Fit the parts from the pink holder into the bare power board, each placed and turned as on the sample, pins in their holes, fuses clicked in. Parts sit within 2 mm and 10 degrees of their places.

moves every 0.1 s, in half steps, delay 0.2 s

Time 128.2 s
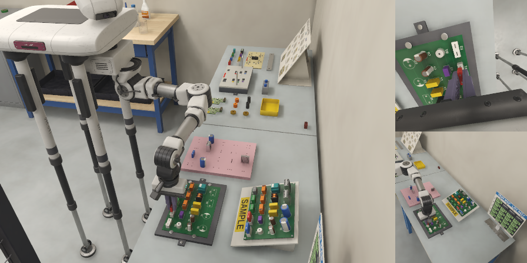C536 R466733457500600501403500524008e492669543

R500514500
R500516500
R500516502
R500518502
hold
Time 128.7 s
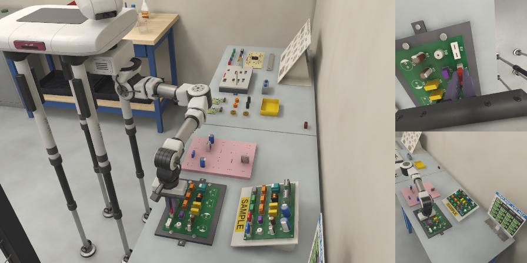C536 R466735457500600500403500524008e492670542

hold
R500504500
R500500500
R500498500
hold
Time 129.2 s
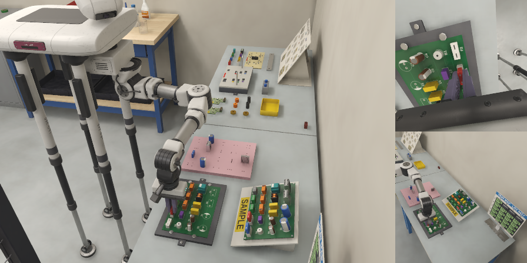C536 R466736457500600500403500524008e492671543

hold
R500498500500500500514
R500498500500500500506
hold
hold
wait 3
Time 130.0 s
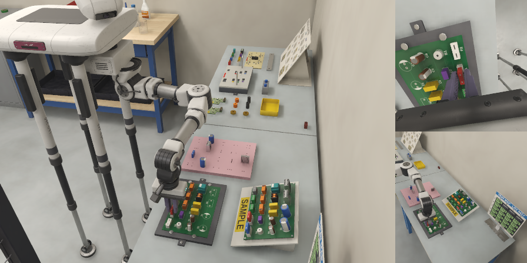C536 R466736457500600501403500524014e492671542

hold
R500478502
R500454506
R504432520
R508426540500500500505
R518444572
R523470600
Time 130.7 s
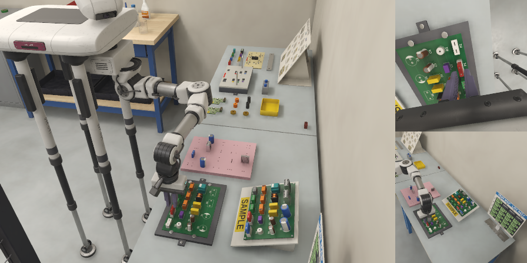C536 R466730458500600501403500524014e493666544

R527490618
R527498626e535500620
R529502628e529508628
R529502630
R529502630
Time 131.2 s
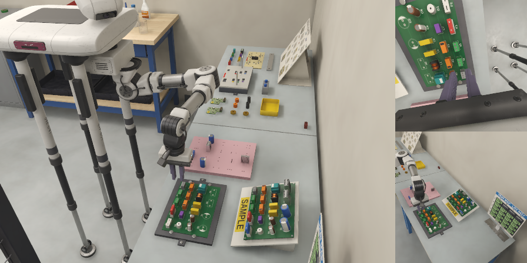C536 R472719484500600500403500524019e501661569

R529504630
R529516630
R527530626
R525546610
R519556590
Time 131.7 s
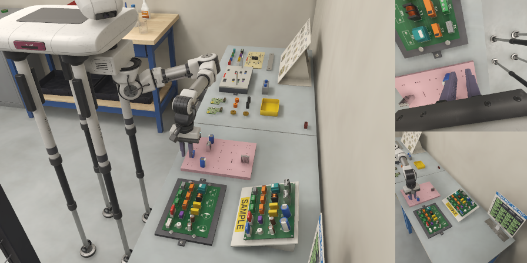C536 R479721518500600500403500524019e502663604

R514552558
R506538530
R502520510
R500508502
hold
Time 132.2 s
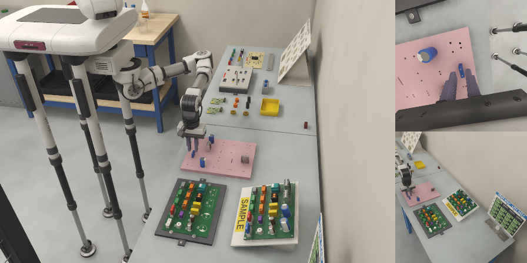C536 R483732537499600500403499524019e496669626

hold
R500514500
R500526500
R500526500
R500518500500500500481
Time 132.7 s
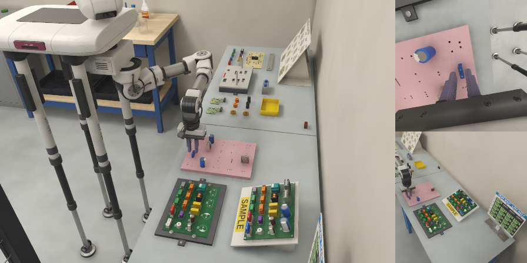C536 R483733538499600500403499524019e496670626

R502510500
R500506500
R500502500
hold
hold
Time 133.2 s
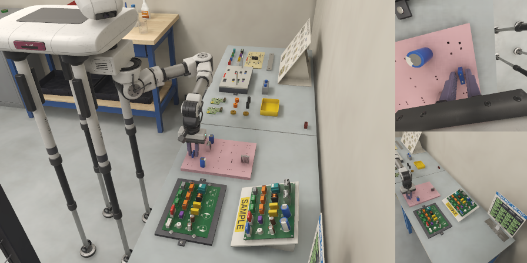C536 R483739538499600500403499524019e497672626

hold
hold
hold
R500478500e500500502
R500454498e498484500
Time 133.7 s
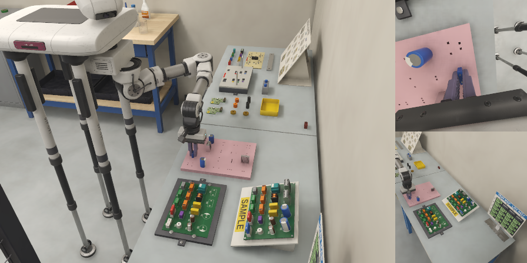C536 R483739538499600500403499524008e497672626

R498432494e500470496
R494426484e504464484
R490440454
R482470424
R477488394
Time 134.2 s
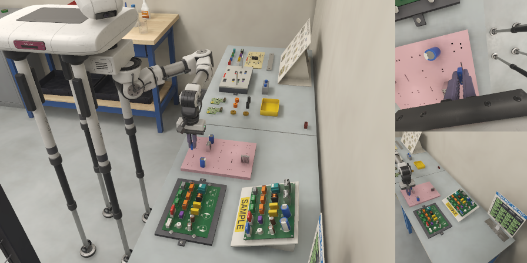C536 R482724535499600500403500524008e497667625

R473498376
R471500366
R469500364
R469500364
R469500364
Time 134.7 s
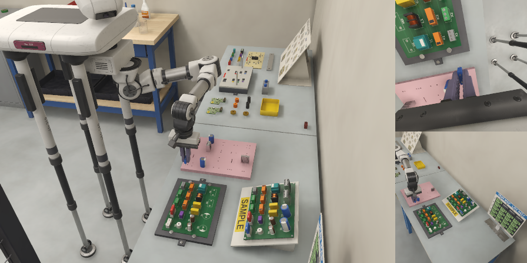C536 R476722506499600501403499524008e504663594

R469500364
R469500364498502500500e463510368
R471500364e455514376
R473502368498500500500
R475510384
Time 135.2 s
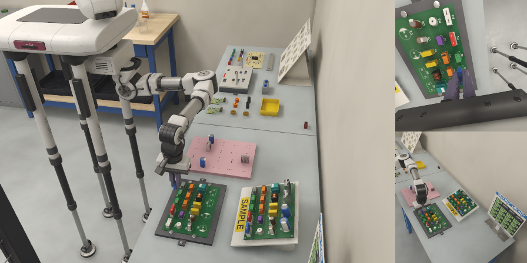C536 R468722471499600501403499525008e498663558

R479522406
R488536440
R496544468
R502542488
R502532496
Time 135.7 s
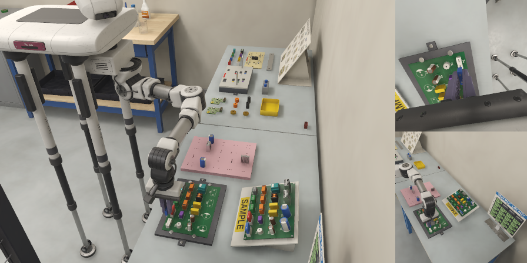C536 R463727447499600501403499525008e486667534

R500516500
hold
hold
R502500500
hold
R500504500
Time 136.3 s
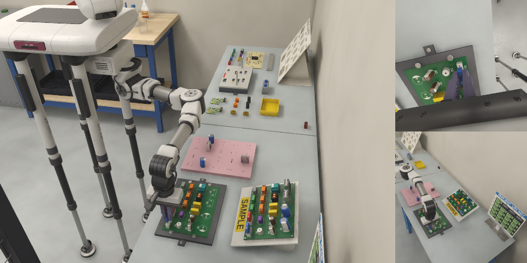C536 R463732446499600500403499525008e485670533

R500506500
R500508500
R500510498
R500512500
R500514500
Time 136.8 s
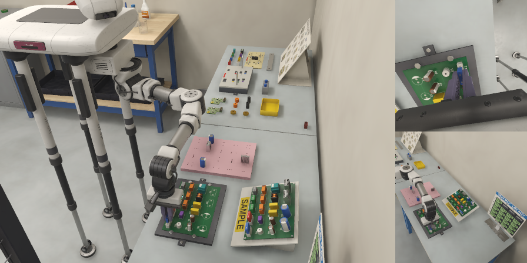C536 R464734446499600501403499525008e485671533

R500516500
R500516500
R500518500
hold
hold
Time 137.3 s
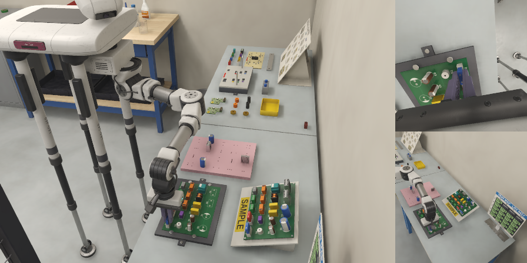C536 R463735446500600500403499525008e485672532

R500504500
R500500500
R500498500
hold
hold
R500498500500500500515
R500498500500500500506
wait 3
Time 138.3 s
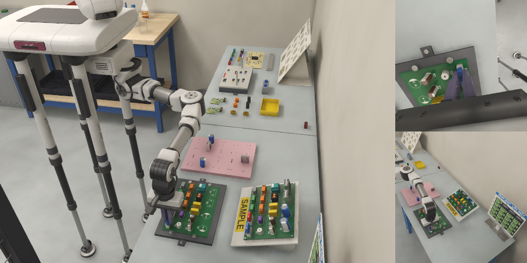C536 R463736446499600501403499525008e485672532

hold
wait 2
R500486500
R500472502
R502458506500502500500
R506456518500506500521
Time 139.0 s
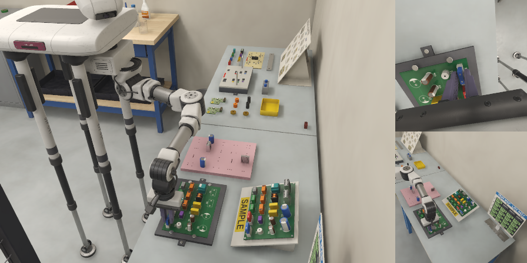C536 R463735446499600501403499525014e485671532

R516466544500518500500
R528482572500528500500
R537494600500538500500
R543498618500546500500
R545500628502550500500
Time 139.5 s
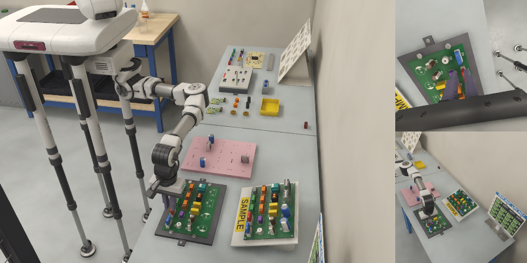C536 R466726454500600500407500536014e490666541

R547500630502552500500
R547502630502552500500e535510634
R547502632502552500500
R547502632502552500500
R547500630502552500500
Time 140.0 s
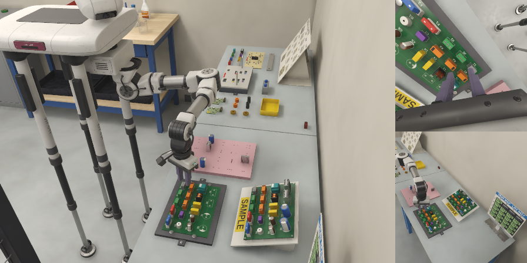C536 R476726483500600500427500569029e503666572

R547500632502552500500
R547502632502552502500
R547502632502552502500
R547502632502552500500
R545504630502550500500
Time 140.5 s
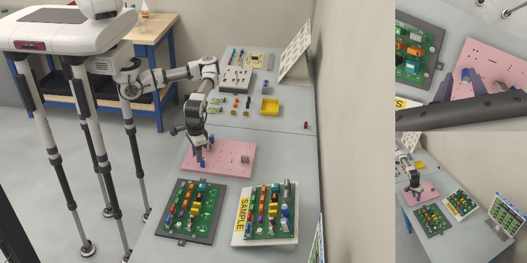C536 R489726521500600500470500596035e502668609

R543506626502548500500e437522620
R539510612502544500500e437524602
R533512590502536500500
R522512558502522500500
R512508530502512500500
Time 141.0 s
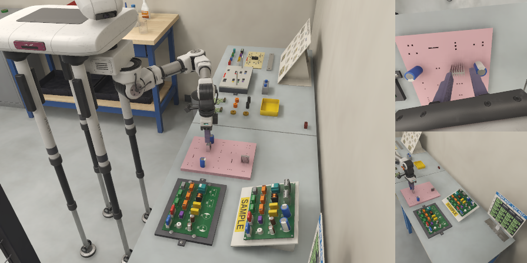C536 R500727553500600499514501599035e487673642

R504506510
hold
R500500500
hold
R500502500
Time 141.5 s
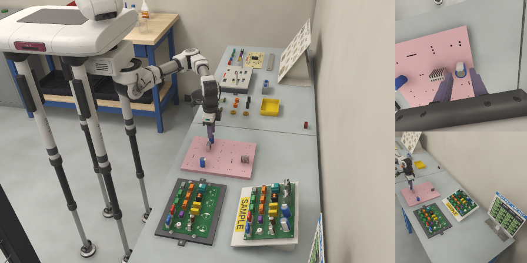C536 R503729561500600500525500597035e482675648

R500512500
R500524500
R500528500
R500526500
R500520500
R500512500500500500482
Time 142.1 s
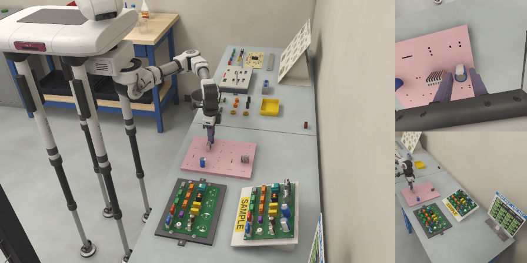C536 R503733561500600500525500597035e483677648

R500506500
R500504500
hold
hold
hold
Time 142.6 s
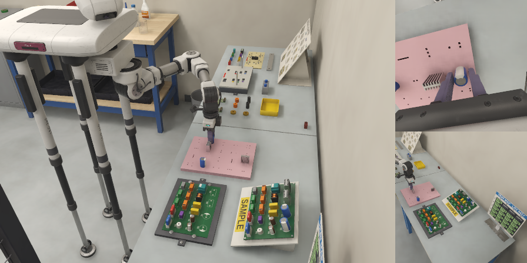C536 R503736561500600500525500597032e482678648

hold
R500500500500500500492
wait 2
R500478498
R498454494500498500500
R496432480500492500500
R496428458500484500500
R492444424500472500500
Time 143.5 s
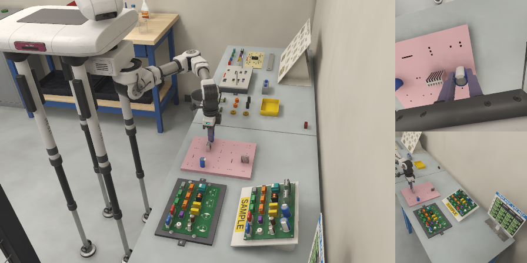C536 R503732561500600500524500597024e483676648

R491470394500462500500
R489488374498454500500
R489496366498450500500e559488374
R487500364498448500500
R487502364498448500500
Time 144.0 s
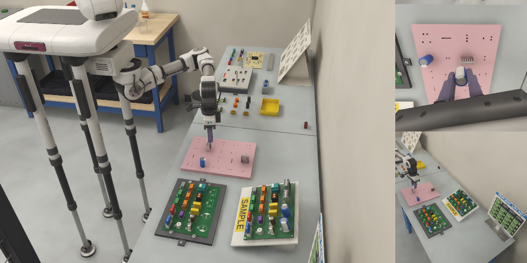C536 R501720540500600501497499600024e495666628

R487502364500450500500
R487498362500450500500
R487498362498448498500
R487500364498448498500
R487500364498448500500
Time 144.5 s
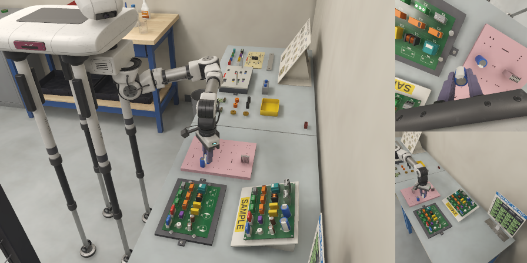C536 R498720508499600501457498590024e504663593

R489500364498450500500
R489500364498450498500
R489504364500450498500
R489516370500450500500
R491532382498454500500
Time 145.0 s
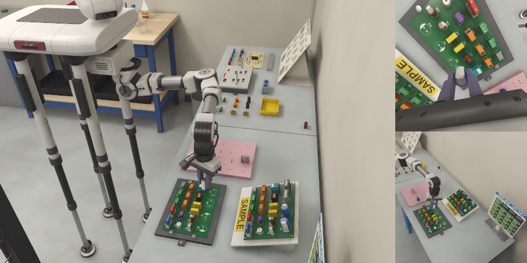C536 R495720469499600501419498558024e498662558

R495552410498466498500
R498562438498478498500
R502558468498488500500
R504546490
R504526500500498500500
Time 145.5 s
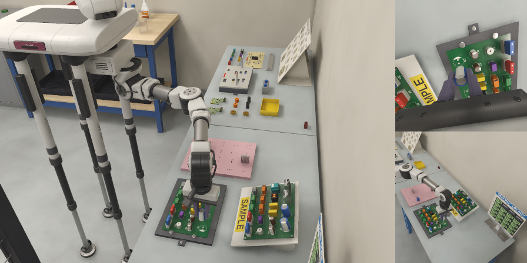C536 R493729443499600501404498527024e484669531

hold
R500500500
hold
hold
R500502500
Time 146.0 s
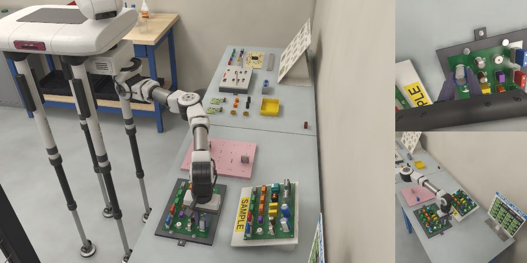C536 R493735441498600501403498525024e483672530

R500506500
R500510500
R500512500
R500510500
hold
hold
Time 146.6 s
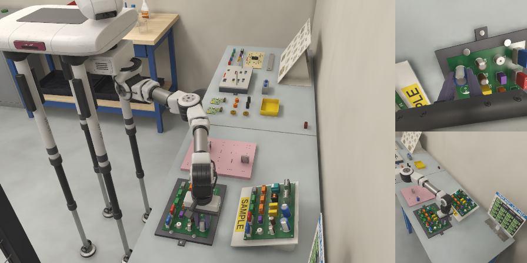C536 R493737441498600501403498525024e483673530

R500504500500500500515
R500504500500500500506
hold
hold
hold
hold
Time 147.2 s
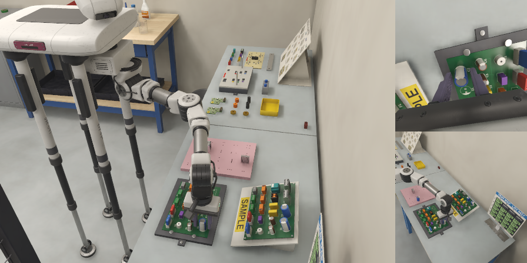C536 R493737441499600501403498525039e483673530

hold
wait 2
R500486500
R500470500
R500456500
R500454502
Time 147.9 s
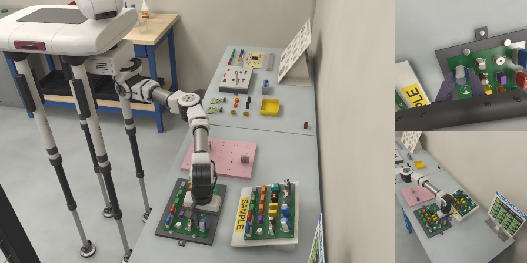C536 R493736441499600501403498525030e483673530

R500466508
R500482518500500500505
R502492546
R504498576
R503500608
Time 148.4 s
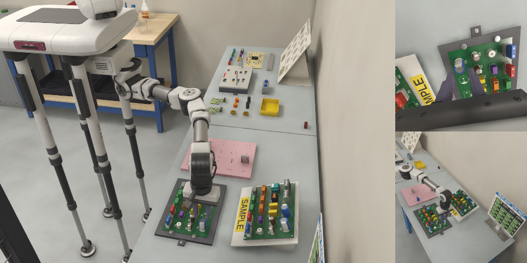C536 R493727444499600501403499525030e484668532

R503500628500500500500
R503500640e557492636
R503502642
R503502642
R503502642
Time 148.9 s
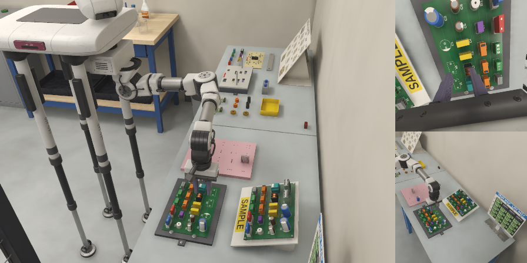C536 R493727474499600500403499525035e499665559

R501502642500500500500
R501504638
R501506620
R501508598
R502508562
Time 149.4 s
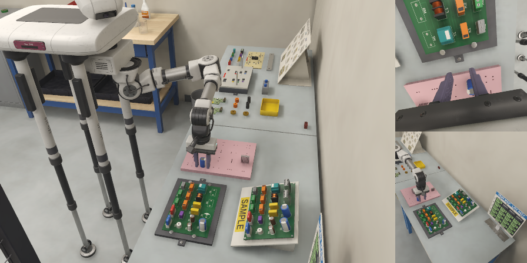C536 R493728509500600499403500525035e503663595

R502506534
R500502512
hold
hold
hold
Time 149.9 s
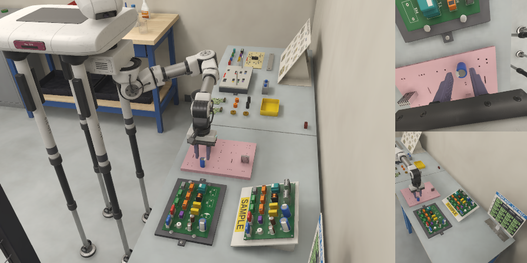C536 R493729521499600499403499525035e501663610

R500514502
R500526502
R500532500
R500528500
R500520500
R500512500500500500482
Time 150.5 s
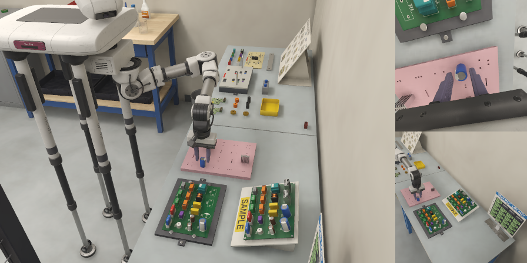C536 R493732521499600500403499525035e501665610

R500506500
R500504500
hold
hold
hold
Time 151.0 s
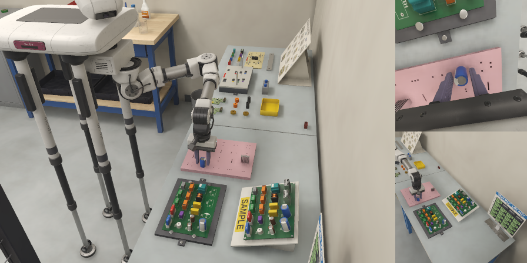C536 R493736521499600500403499525033e502666610

hold
R500500500500500500492
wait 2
R500478498
R500454494500496500500
R500432478500486500500
R500426456500470500500
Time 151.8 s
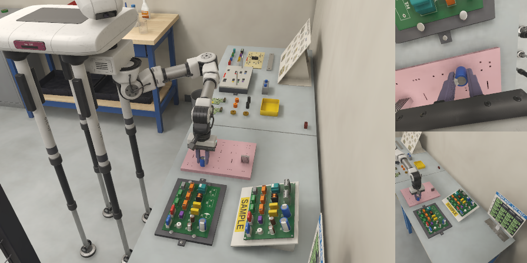C536 R493734521499600500403499525024e502666610

R502442420500446500500
R503468390500426500500
R503488368500412500500e503486368
R505498360500406498500e495496364
R505500356498404498500
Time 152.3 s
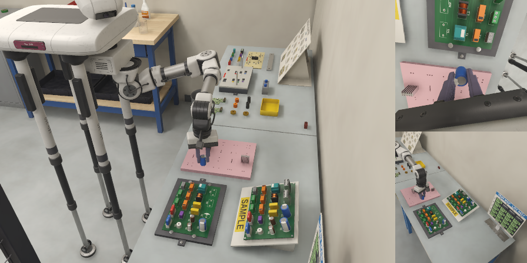C536 R494720506499600500401499489024e502657595

R505502358498404498500
R503514364498408500500
R503532374498416500500
R505552404500434498500
R504562434500454498500
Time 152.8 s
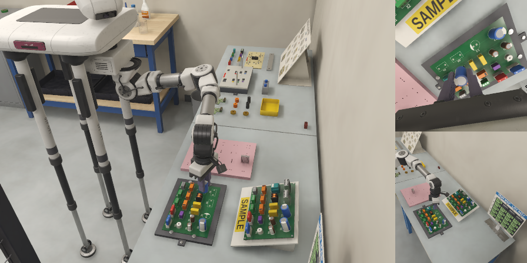C536 R495721470499600500442500418024e497657559

R504558466498476498500
R502546488
R502526500
R502510502500500500500
hold
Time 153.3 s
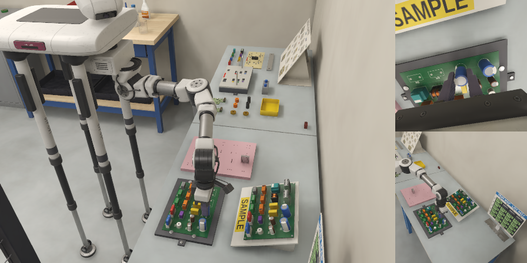C536 R496735454500600500475500403024e492665543

R500500500
hold
R500502500
R500504500
R500508500
R500510500
R500510500
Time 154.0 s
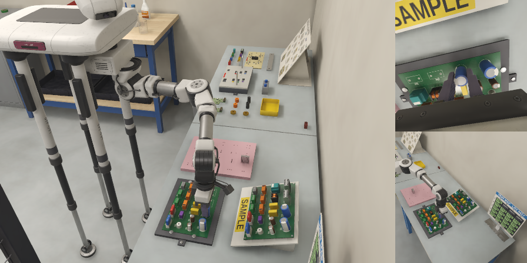C536 R496735455500600500475500403024e492666543

hold
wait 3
R500502500
R500502498
hold
hold
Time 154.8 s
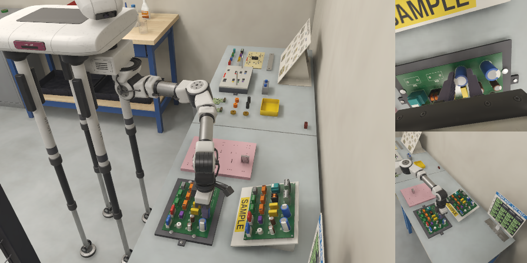C536 R496737455500600500475500403024e492666543

hold
R500502500500500500514
R500502500500500500506
hold
hold
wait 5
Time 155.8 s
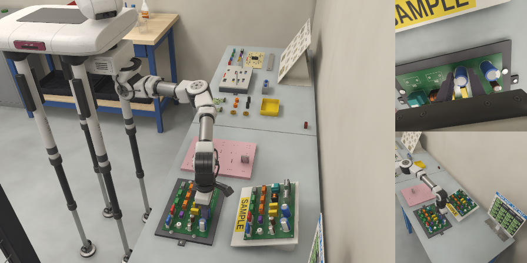C536 R496737454500600500475500403030e492666543

hold
R500480500
R500458500
R500436502
R502432506
R512448518
R524472538500500500496
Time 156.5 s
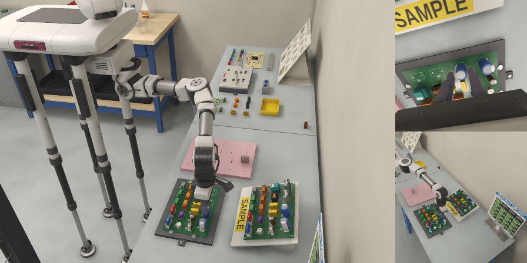C536 R496730454500600500475500403030e492663544

R542490568
R557498594
R569500612
R571500620
R573500622
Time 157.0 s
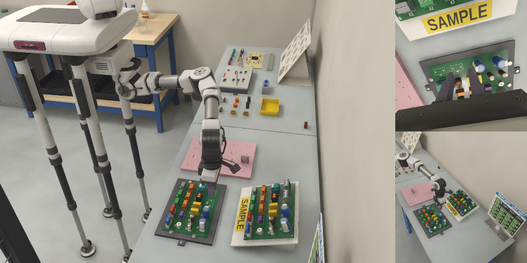C536 R502722465500600500475500403029e497657557

R573500622
R573500620
R573502620502500502500
R571508616
R565516606
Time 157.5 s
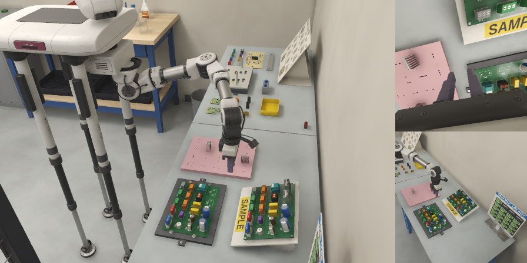C536 R522722499500600499475499403026e502655587

R550526582
R532532554
R516528526
R506520510
R502512502
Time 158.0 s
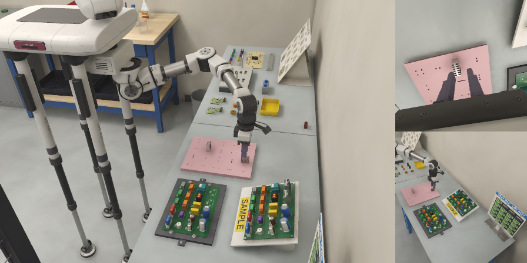C536 R536727523499600500475499403026e501658605

hold
hold
hold
R500510500
R500522502
R500528500
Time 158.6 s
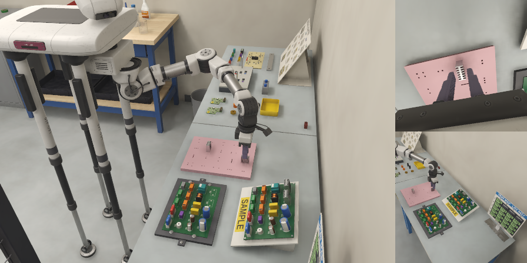C536 R537730525499600500475500403026e501659606

R500524500
R500518500
R500512502500500500483
R500506500
hold
